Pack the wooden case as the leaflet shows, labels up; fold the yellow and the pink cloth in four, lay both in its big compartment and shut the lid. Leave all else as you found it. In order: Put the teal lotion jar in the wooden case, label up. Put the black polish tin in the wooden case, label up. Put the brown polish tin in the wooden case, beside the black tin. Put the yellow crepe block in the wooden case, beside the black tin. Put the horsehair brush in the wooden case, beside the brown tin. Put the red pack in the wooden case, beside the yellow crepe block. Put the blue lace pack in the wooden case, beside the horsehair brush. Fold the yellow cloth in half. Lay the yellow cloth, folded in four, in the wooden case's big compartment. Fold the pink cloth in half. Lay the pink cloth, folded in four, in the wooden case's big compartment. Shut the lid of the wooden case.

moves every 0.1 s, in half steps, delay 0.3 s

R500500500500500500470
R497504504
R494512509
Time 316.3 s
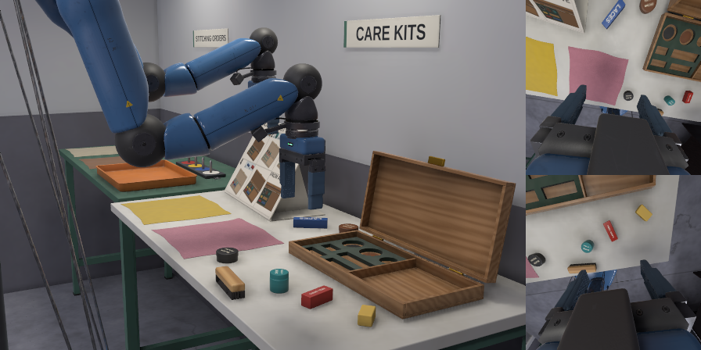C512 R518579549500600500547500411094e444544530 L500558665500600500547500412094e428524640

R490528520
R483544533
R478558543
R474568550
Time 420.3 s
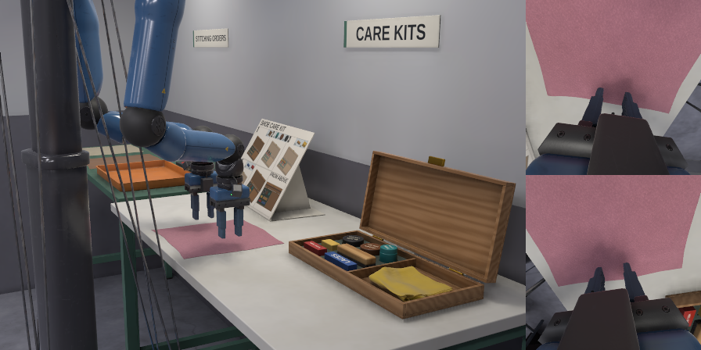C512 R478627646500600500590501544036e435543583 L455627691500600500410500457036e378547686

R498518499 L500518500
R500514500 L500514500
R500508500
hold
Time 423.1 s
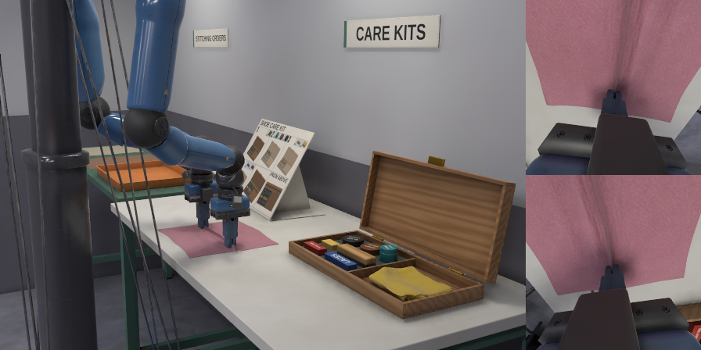C512 R477633646499600500590501544002e436544585 L455633691500600499410500456002e380547686

R500468500 L498466499
R500464500 L498464499
R500466500 L500468500
R500476500 L500478500
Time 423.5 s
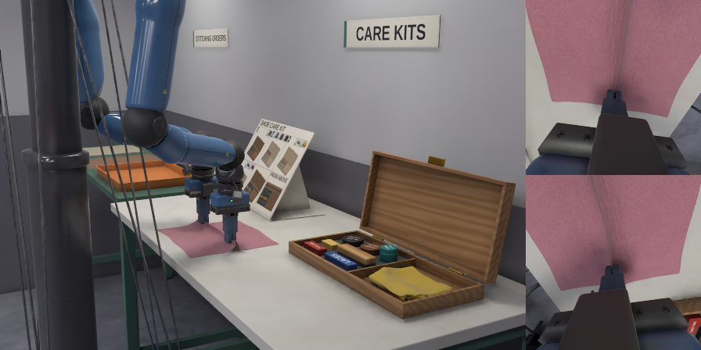C512 R477629646499600500590501544002e435544584 L456628691500600499410499456002e379547686

R500490500 L500490500
R500496500 L502496501
hold
hold
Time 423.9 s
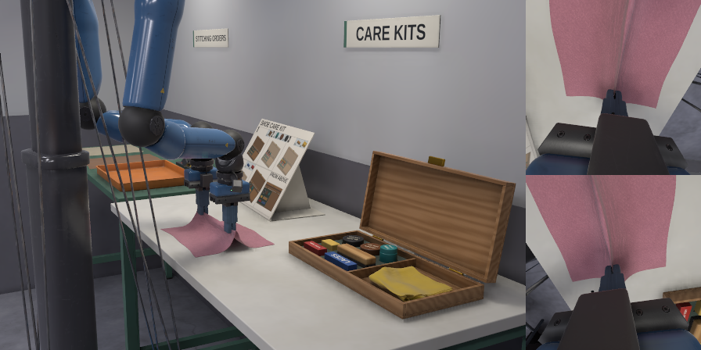C512 R477623646500600500590500544002e434543583 L455622691500600499410499457002e378547686

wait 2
R496488498 L496488498
R493474497 L493474497
R485454493 L485454493
R478436490 L478438490
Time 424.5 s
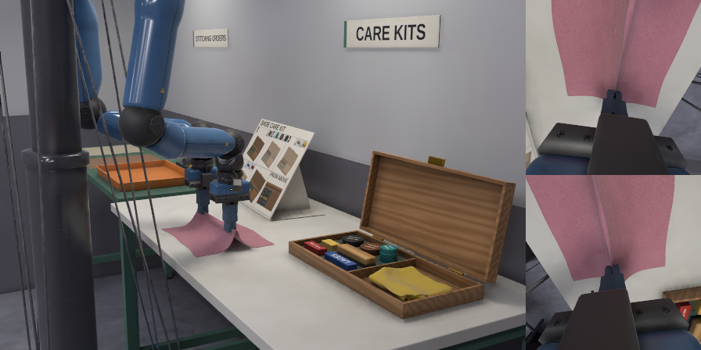C512 R477622646499600500590501544002e434543583 L455622691500600499410499457002e378547686

R472428485 L471430487
R466428482 L466430484502500501500
R464432483 L464432483
R467440485 L466438484
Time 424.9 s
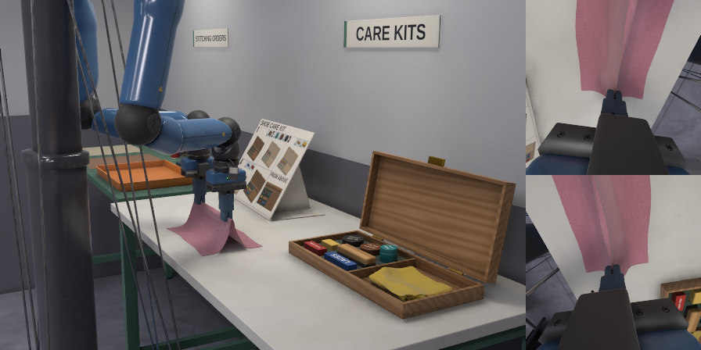C512 R475613645500600500590500544002e433541578 L453612690500600499410500457002e373547686

R485464493 L485464493499500502500
R507494503499500502500 L507494503
R525524512498500504500 L525524514498500504500
R535544519498500504500 L534544518498500504500
